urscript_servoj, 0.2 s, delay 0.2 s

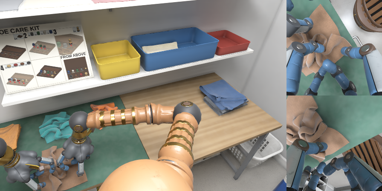R joints 48 77 -101 122 77 -74 -110, 546 -78 108, 0 24 -97, -100 -9 -2, 55, tips 0 -37 179, -20 0 142, 0 37 179, -47 0 179. L joints 48 83 -105 126 73 -68 92, 542 83 109, 7 -22 -97, -98 -21 -3, 55, tips 0 37 179, 47 0 179, 0 -38 179, 20 0 142. Torso joints 345. Base. Camera 1 -205 920, 72 -27 -64, -35 -94 1
servoj([0.8325, 1.3493, -1.7684, 2.1260, 1.3404, -1.2883, -1.9269]) # right
rq_move(183) # right
set_thumb([0.000, -0.037, 0.179]) # right
set_index([-0.020, 0.000, 0.142]) # right
set_middle([0.000, 0.037, 0.179]) # right
set_ring([-0.047, 0.000, 0.179]) # right
servoj([0.8312, 1.4412, -1.8407, 2.1947, 1.2656, -1.1950, 1.6142]) # left
rq_move(183) # left
set_thumb([0.000, 0.037, 0.179]) # left
set_index([0.047, 0.000, 0.179]) # left
set_middle([0.000, -0.038, 0.179]) # left
set_ring([0.020, 0.000, 0.142]) # left
set_torso([0.345])
set_base([0.000, 0.000, 0.0000])

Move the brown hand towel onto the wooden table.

servoj([0.8102, 1.3146, -1.8109, 2.0696, 1.3216, -1.2618, -1.9676]) # right
set_middle([0.000, 0.037, 0.178]) # right
servoj([0.8217, 1.3894, -1.8807, 2.1491, 1.2269, -1.1755, 1.6372]) # left
set_thumb([0.000, 0.038, 0.179]) # left
set_index([0.047, 0.000, 0.178]) # left
